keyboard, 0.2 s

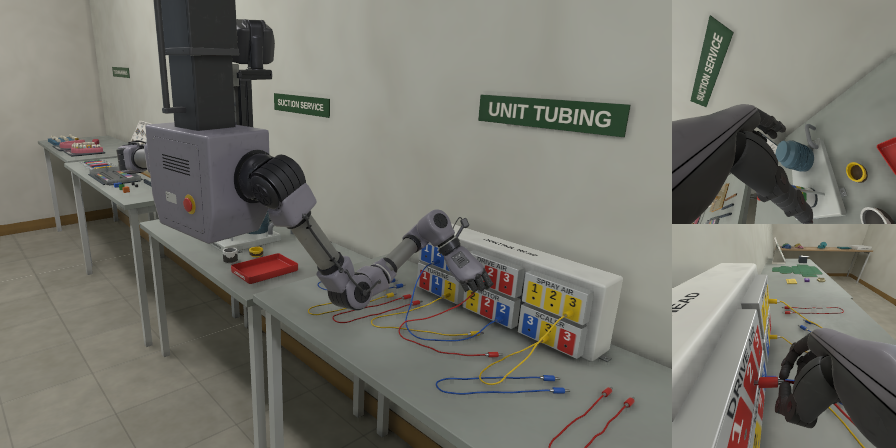R 416 607 1322, 46 85 27, 34 11 -93, 0, tips 14 37 108, 22 54 108, 5 43 71, -11 40 63, -27 37 57. L -342 431 1938, -18 94 30, -59 14 -79, 96, tips 15 12 123, 26 -105 124, 5 -106 125, -16 -106 122, -40 -102 103. Base. Camera 730, 0 31 95, 100 -1 0

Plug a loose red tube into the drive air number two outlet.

R> z8 thumb 0 -2 0 index 0 3 0 middle 0 0 2 ring 0 0 1
